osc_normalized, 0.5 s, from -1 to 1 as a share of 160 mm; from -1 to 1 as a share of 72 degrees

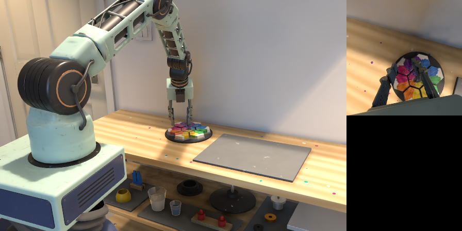R 730 45 46, 35 17 -92, 44 -90 0, 48. Camera -521 -522 531, 85 41 -32, 42 -91 -5

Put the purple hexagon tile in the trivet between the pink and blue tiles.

[0.000, 0.000, 0.000, -0.001, -0.002, 0.000, 0.08]
